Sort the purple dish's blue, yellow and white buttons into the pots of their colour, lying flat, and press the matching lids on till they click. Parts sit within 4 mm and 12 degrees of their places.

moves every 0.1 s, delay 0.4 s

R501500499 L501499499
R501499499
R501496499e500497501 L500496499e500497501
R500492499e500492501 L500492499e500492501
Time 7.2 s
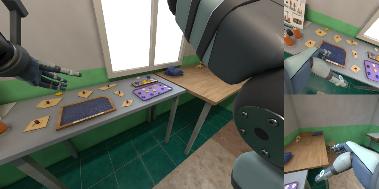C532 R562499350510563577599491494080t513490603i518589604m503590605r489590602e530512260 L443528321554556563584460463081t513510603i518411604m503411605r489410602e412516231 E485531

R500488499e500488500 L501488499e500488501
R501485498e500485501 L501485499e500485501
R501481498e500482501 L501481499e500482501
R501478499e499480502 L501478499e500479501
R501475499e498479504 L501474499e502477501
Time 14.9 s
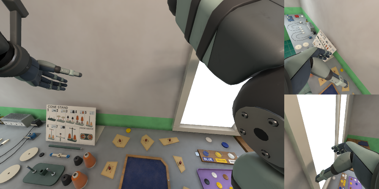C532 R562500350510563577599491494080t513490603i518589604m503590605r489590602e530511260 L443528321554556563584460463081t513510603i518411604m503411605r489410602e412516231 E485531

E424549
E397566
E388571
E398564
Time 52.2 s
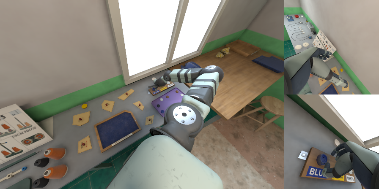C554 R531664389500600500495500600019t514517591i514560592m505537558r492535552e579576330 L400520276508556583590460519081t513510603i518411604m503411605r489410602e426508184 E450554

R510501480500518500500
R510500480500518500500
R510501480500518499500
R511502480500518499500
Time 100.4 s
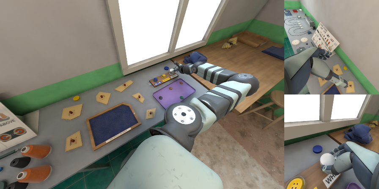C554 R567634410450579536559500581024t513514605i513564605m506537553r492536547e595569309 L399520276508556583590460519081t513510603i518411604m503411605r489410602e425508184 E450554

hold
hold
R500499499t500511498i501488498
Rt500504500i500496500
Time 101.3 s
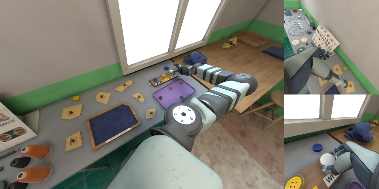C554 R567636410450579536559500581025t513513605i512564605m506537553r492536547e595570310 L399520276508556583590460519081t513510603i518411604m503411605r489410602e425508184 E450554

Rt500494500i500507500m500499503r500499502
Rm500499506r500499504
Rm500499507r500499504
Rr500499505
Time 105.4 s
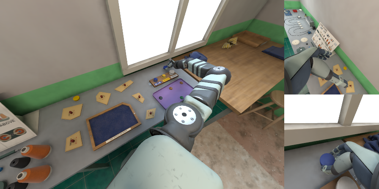C554 R556636424443579523537500593023t513513604i513563605m506536557r492534551e585574324 L400520276508556583590460519081t513510603i518411604m503411605r489410602e426508184 E450554

R471499459500492501500
R474502461500492501500
R477505466499493500500
R483508474499495500500m500501499r500501499
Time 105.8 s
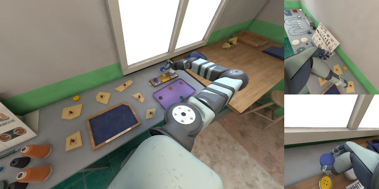C554 R545630409441579516526500597023t513513604i513563605m506536554r492534549e592570315 L399520276508556583590460519081t513510603i518411604m503411605r489410602e426508184 E450554

R490508484500496500500
R495504492
hold
hold
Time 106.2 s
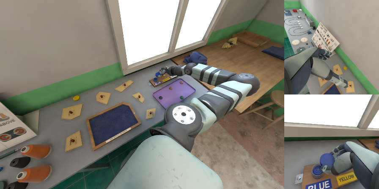C554 R534631394439579509515500599024t513513604i513563605m506537554r492535548e595569309 L400520276508556583590460519081t513510603i518411604m503411605r489410602e426508184 E450554

hold
R500500500
R499502500
R499503500
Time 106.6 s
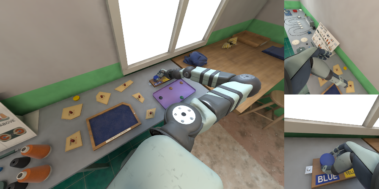C554 R531633390439579507511500599024t513513604i513563605m506538553r492536547e596569308 L400520276508556583590460519081t513510603i518411604m503411605r489410602e426508184 E450554

R500504499
R500504499
R500503499
hold
hold
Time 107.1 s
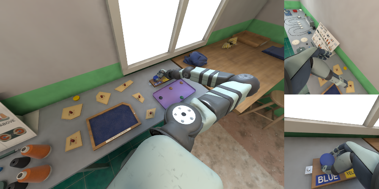C554 R530634390439579507511500599024t513513604i513563605m506538553r492536547e596570308 L400520276508556583590460519081t513510603i518411604m503411605r489410602e426508184 E450554

hold
Rt501508499i501492499
Rt500501500i500499500
Rt500499500i500501500
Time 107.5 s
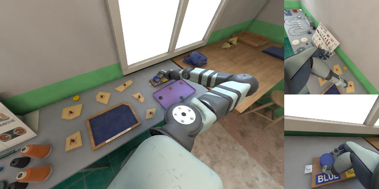C554 R530636390439579507511500599025t513513604i513563605m506538553r492536547e595570309 L400520276508556583590460519081t513510603i518411604m503411605r489410602e426508184 E450554

hold
R500500498t500499500i500501500
Ri500501500
Rt500495500i500505500
Rt500494500i500508500m500499504r500499504
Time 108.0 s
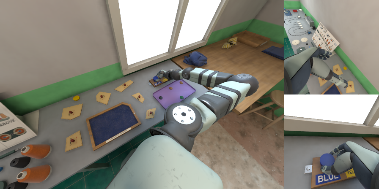C554 R530636390439579507511500599027t513512605i513564605m506538553r492536547e595570309 L400520276508556583590460519081t513510603i518411604m503411605r489410602e426508184 E450554

Rt500495500m500500505r500499505
Rt500498500i500504500m500500505r500500506
Rm500500505r500499505
Rm500499504r500499504
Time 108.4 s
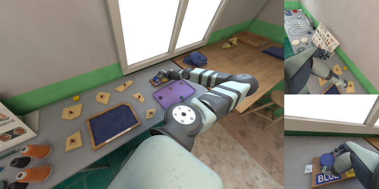C554 R530636390439579507511500599029t513510605i513566605m506538553r492536547e595570309 L400520276508556583590460519081t513510603i518411604m503411605r489410602e426508184 E450554

R500498499m500499504
R500497499
R495496497
R486494494
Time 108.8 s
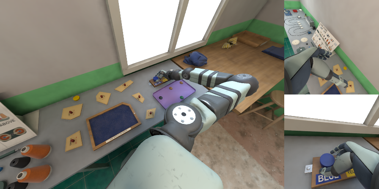C554 R530636390439579507511500599037t513506605i512573605m506538558r492535553e595570309 L400520276508556583590460519081t513510603i518411604m503411605r489410602e426508184 E450554

R472493491
R459496487
R449498484
R445499483
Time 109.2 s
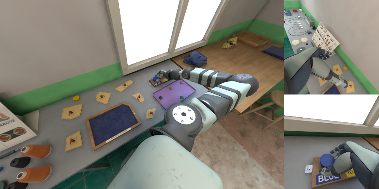C554 R530636390439579507511500599036t513506605i512573605m506537562r492534555e595570309 L400520276508556583590460519081t513510603i518411604m503411605r489410602e426508184 E450554

R445499483
R444499482
R445499482
R444499482
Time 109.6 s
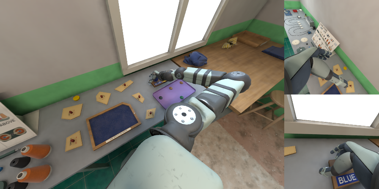C554 R514634385439579507511500599036t513506605i512573605m506537562r492534555e592571315 L399520276508556583590460519081t513510603i518411604m503411605r489410602e426508184 E450554

R445499482
R444499482
R444499482
R445499483e438506524
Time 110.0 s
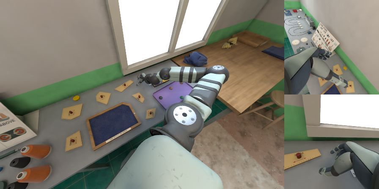C554 R490634379439579507511500599036t513506605i512573605m506537562r492534555e580574329 L400520276508556583590460519081t513510603i518411604m503411605r489410602e426508184 E450554

R444499482e434507518
R444500482e433506513
R444499482e433505506
R444498482
